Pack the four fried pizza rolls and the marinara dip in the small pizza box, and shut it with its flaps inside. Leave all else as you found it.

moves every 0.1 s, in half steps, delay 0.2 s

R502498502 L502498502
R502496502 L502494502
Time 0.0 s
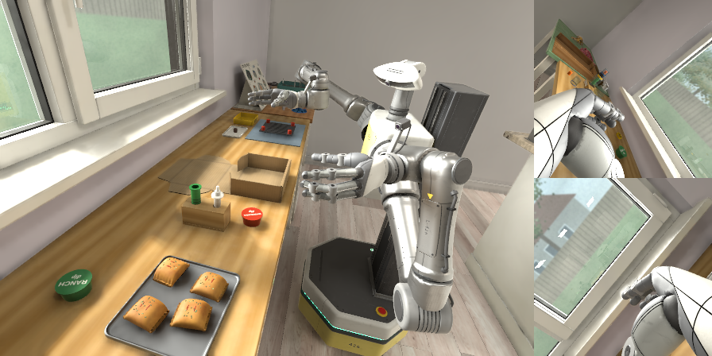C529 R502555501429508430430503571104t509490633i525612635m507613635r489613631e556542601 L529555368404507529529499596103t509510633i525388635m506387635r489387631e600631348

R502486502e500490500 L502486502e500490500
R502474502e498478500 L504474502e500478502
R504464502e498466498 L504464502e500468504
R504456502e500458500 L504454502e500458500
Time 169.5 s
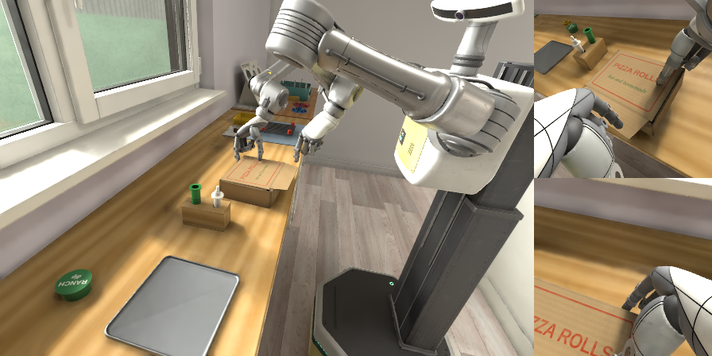C529 R493598464514587453409530529040t512513635i516591636m507547575r489544567e555509544 L540586456505593535573473562052t511496634i517401635m506453581r489457571e517499390

Rt500501500i500499500m500501498r500501498 L498530500
Rt500502500i500498500m500501500r500501500 L500530500
Ri500498500m500500502r500500502 L502528498
Rt500501500i500499500m500500503 L502524498
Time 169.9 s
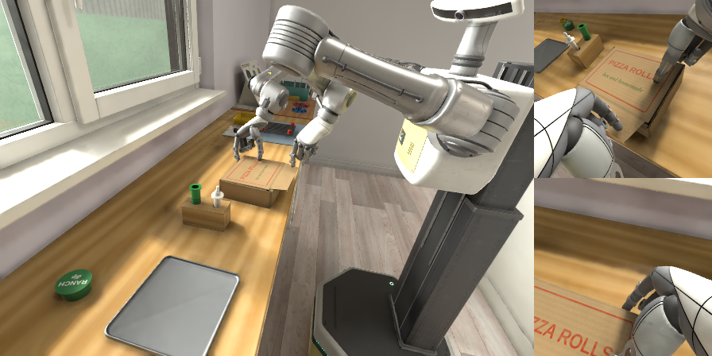C529 R493598464514587453409530529040t512513634i516590636m507548573r489545565e555509544 L539592457505593535573473562052t511496634i516402635m506453581r489457571e516503391

Rm500500503r500500502 L502522498
Rr500500502 L502522500
Rm500500502 L502518500
Ri500499500r500500502 Li499497500
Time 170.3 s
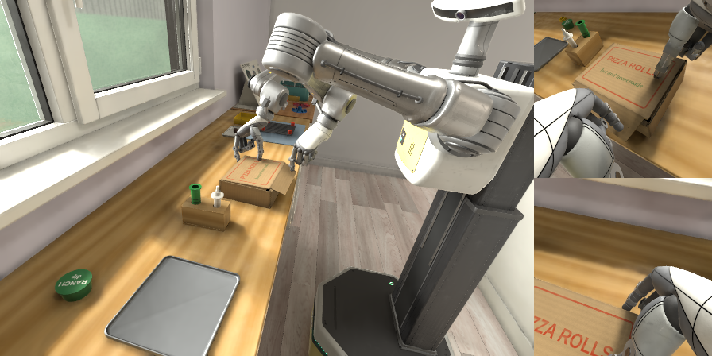C529 R493597464514587453409530529039t512513634i516591636m507547576r489544567e555509544 L539595456503594535574474563050t511496634i517405635m506453581r489457571e516506392

Rt500499500 L502510500502502496500
Rm500500501 Li500494500
hold
L500508502i500492500
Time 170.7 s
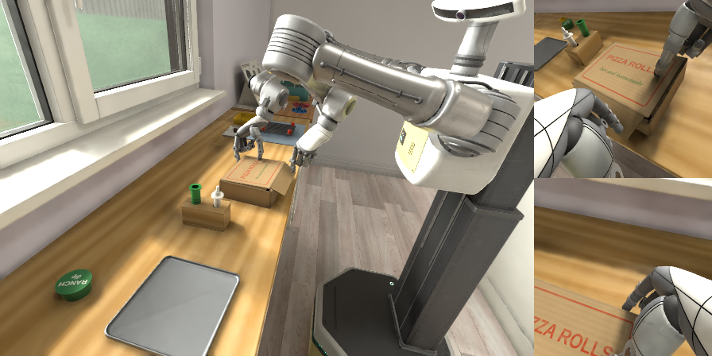C529 R493597464514587453409530529040t512513634i516591636m507547578r489544569e555509544 L539595456504594534574475562049t511496634i516407636m506453581r489457571e516506393

hold
Li501491499
Rr500499501 L502506498i501491499
R506502496500502500500 L507506493502502498500i501491499
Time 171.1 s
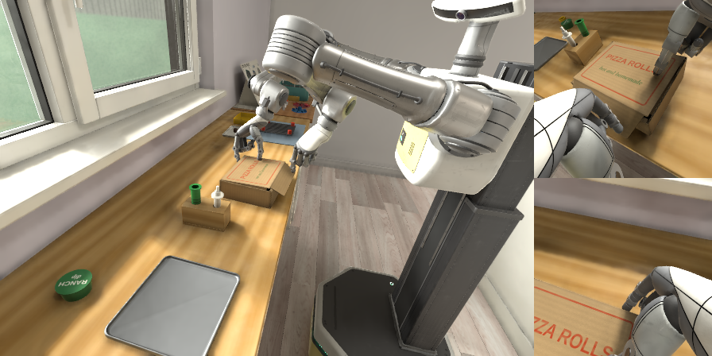C529 R493597464514587453409530529040t512513634i516591636m507547578r489544569e555509544 L539596457504594534574474562050t511496634i516405636m506453581r489457571e516506393

R507502491500504500500 L513504491502504498500i501490499
R509502489500506502500 L521502488502506498500
L523500486i499492499e502496498
R505502494502502500500 L521498490502502498500
